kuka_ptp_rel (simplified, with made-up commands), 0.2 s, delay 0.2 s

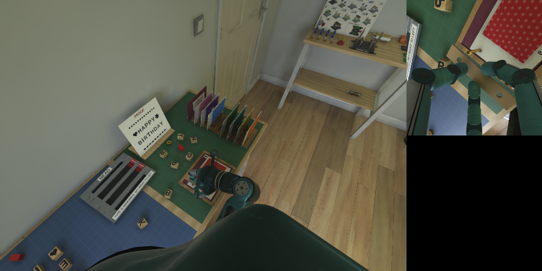R joints 84 2 114 70 -98 115, 282 -282 90, 48 4 -88, -88 -7 -48, 22, tips 0 -19 153, 17 10 153, -17 10 153. Torso joints 730. Base. Head -52 52. Camera 77 -59 768, 39 -49 -78, -78 -62 0

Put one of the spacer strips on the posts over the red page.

PTP_REL {A1 0.24, A2 1.19, A3 -3.00, A4 0.53, A5 -0.20, A6 -1.75}
GRIP(7.1)
